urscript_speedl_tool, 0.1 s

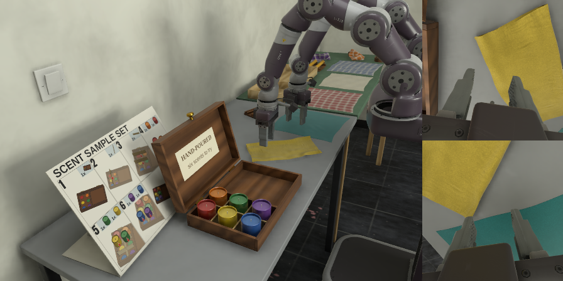R 303 567 1279, -1 100 0, -74 0 68, 51. L 165 567 1117, -1 100 1, 49 -1 87, 50. Base. Camera 650, -3 45 89, 100 6 0

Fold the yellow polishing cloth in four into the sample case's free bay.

speedl(in_tool([0.041, 0.029, 0.007, 0.00, 0.00, -0.62]), a=5) # right
rq_move(117) # right
speedl(in_tool([-0.054, 0.011, 0.011, 0.03, 0.01, 0.66]), a=5) # left
rq_move(118) # left
set_base([0.000, 0.000, 0.00])
